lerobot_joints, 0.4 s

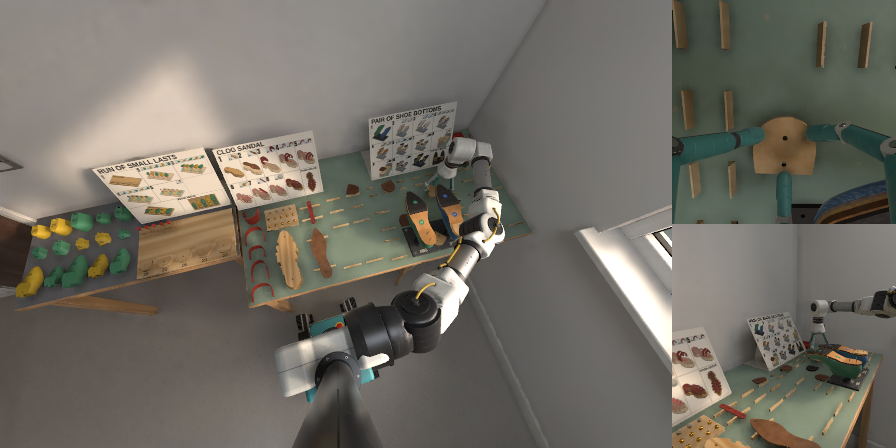R joints 54 62 -42 42 -111 86 4, 534 -667 832, 0 0 -100, -85 52 0, 46, tips 0 -27 199, 26 15 200, -26 15 200. Torso joints 378. Base. Camera 53 -30 1879, 39 -11 -91, -29 -96 -1
{"j1.pos": 53.6, "j2.pos": 62.1, "j3.pos": -41.9, "j4.pos": 41.5, "j5.pos": -111.4, "j6.pos": 85.9, "j7.pos": 4.3, "grip.pos": 26, "thumb_x.pos": 0.0, "thumb_y.pos": -27.3, "thumb_z.pos": 199.2, "index_x.pos": 26.2, "index_y.pos": 15.1, "index_z.pos": 199.5, "middle_x.pos": -26.0, "middle_y.pos": 15.1, "middle_z.pos": 199.6, "t1.pos": 377.5, "forward.pos": 0.0, "left.pos": 0.0, "turn_left.pos": 0.0}

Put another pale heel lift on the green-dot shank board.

{"j1.pos": 66.0, "j2.pos": 61.1, "j3.pos": -43.8, "j4.pos": 39.5, "j5.pos": -116.0, "j6.pos": 94.7, "j7.pos": 3.7, "grip.pos": 18, "thumb_x.pos": 0.0, "thumb_y.pos": -20.6, "thumb_z.pos": 197.9, "index_x.pos": 17.1, "index_y.pos": 10.0, "index_z.pos": 197.2, "middle_x.pos": -17.4, "middle_y.pos": 10.1, "middle_z.pos": 197.7, "t1.pos": 377.6, "forward.pos": 0.0, "left.pos": 0.0, "turn_left.pos": 0.0}
